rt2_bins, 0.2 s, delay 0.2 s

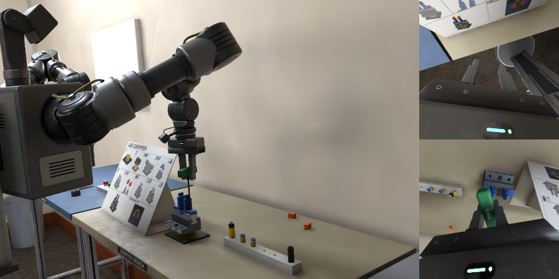R 450 -217 205, 0 0 -100, -12 99 0, 21. L 369 183 227, 0 0 -100, -71 -70 0, 44. Base. Camera -523 -1140 500, 76 64 -14, 64 -77 -7

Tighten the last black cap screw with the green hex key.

0 127 127 128 128 129 44 255 128 128 128 128 128 128 154 128 128 128
